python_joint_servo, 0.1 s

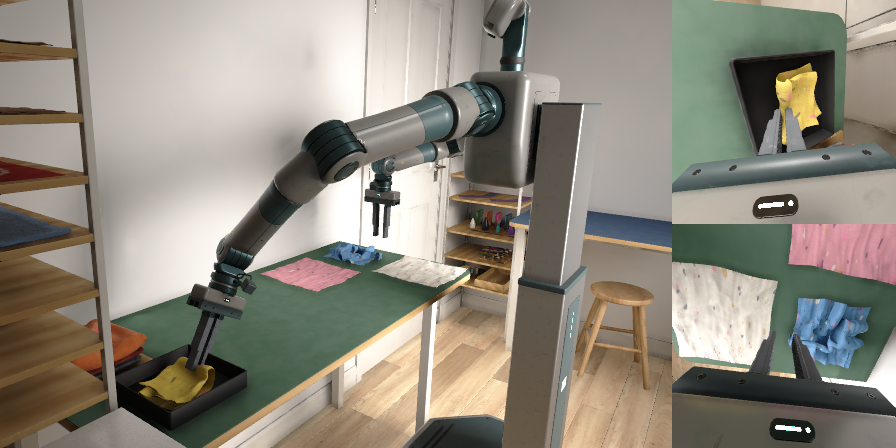R joints 67 35 -93 105 -113 80 -18, 545 -150 898, 0 0 -100, 100 1 0, 30. L joints 49 78 -95 76 54 -50 25, 392 828 825, -1 49 -87, -1 87 49, 8. Torso joints 856. Base. Camera -464 1469 1396, 58 -78 -24, -80 -61 2
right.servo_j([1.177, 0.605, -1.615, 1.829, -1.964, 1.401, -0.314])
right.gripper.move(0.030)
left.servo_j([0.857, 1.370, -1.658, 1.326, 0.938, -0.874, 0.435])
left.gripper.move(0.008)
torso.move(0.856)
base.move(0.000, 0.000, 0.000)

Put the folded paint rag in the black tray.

left.servo_j([0.838, 1.350, -1.663, 1.330, 0.901, -0.874, 0.487])
left.gripper.move(0.005)
